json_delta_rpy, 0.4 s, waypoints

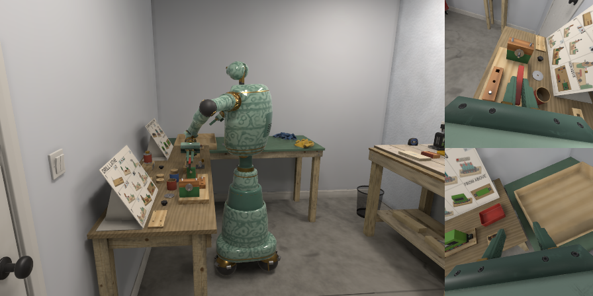R 441 -395 202, 75 16 -64, 21 -98 0, 58. L 156 573 155, -33 75 -57, 91 42 2, 12. Base. Camera -584 1955 619, 35 -90 -24, -93 -36 -1

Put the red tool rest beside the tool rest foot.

{"right": {"position": {"x": 0.1, "y": -0.2, "z": -0.1}}, "left": {"position": {"x": -85.8, "y": 12.4, "z": -20.0}, "rotation": {"roll": 0.0, "pitch": 0.3, "yaw": 0.4}, "grip": 0.00}}
